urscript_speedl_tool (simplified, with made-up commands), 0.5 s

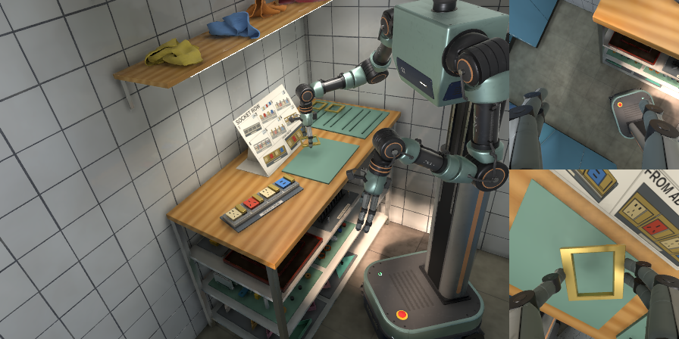R 117 923 1557, 0 100 0, -6 0 100, 80, tips 0 -49 146, 12 48 147, -12 48 147. L 209 794 872, -29 96 -4, 22 11 97, 126, tips 0 75 145, 12 -74 147, -12 -74 147. Base. Camera 1011, -9 56 82, 99 15 0

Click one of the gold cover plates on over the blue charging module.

right: speedl(in_tool([0.089, -0.138, 0.000, 0.00, 0.01, -0.35]), a=5)
right: rq_move(123)
right: set_thumb([0.000, 0.000, 0.000])
right: set_index([0.000, 0.000, 0.000])
right: set_middle([0.000, 0.000, 0.000])
left: speedl(in_tool([0.001, -0.002, 0.002, 0.00, 0.00, 0.00]), a=5)
left: rq_move(0)
left: set_thumb([0.000, 0.000, 0.000])
left: set_index([0.000, 0.000, 0.000])
left: set_middle([0.000, 0.000, 0.000])
set_base([0.000, 0.000, -0.001])
